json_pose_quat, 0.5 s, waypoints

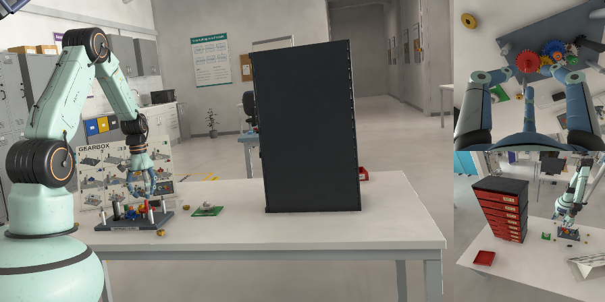R 402 182 114, 0 0 -100, 41 91 0, 44, tips 0 -30 146, 26 15 146, -26 15 146. Base. Camera -524 -1008 472, 75 64 -16, 63 -77 -12
{"arm": {"position": [0.402, 0.182, 0.114], "rotation": [0.002, 0.209, 0.978, 0.001], "gripper": 0.044, "thumb": [0.000, -0.030, 0.146], "index": [0.026, 0.015, 0.146], "middle": [-0.026, 0.015, 0.146]}, "base": [0.000, 0.000, 0.000]}

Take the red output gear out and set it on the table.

{"arm": {"position": [0.398, 0.180, 0.111], "rotation": [0.001, 0.206, 0.979, 0.000], "gripper": 0.041, "thumb": [0.000, -0.028, 0.146], "index": [0.024, 0.014, 0.147], "middle": [-0.024, 0.014, 0.146]}}
